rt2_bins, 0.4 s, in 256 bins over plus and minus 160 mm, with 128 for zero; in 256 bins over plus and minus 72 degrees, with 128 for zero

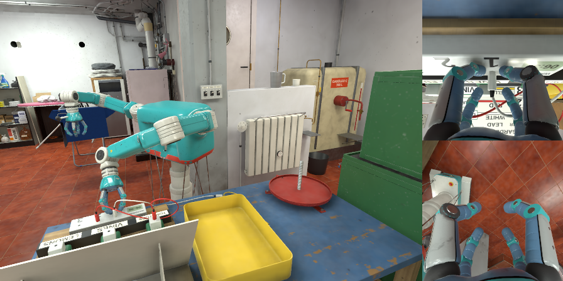R 377 -435 233, 0 0 -100, -54 -84 0, 48, tips 0 -31 123, 31 0 123, 0 30 123, -30 0 123. L 549 227 77, 29 53 -79, -89 -15 -43, 39, tips 0 22 123, 22 0 123, 0 -31 123, -30 0 123. Base. Camera 901 977 569, -75 -60 -30, -62 79 -3

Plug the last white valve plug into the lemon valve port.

0 128 128 128 128 128 128 158 128 128 128 128 128 128 128 128 128 128 128 128 127 127 129 128 128 128 170 128 134 129 132 128 128 128 127 128 127 128 128 128 128 128
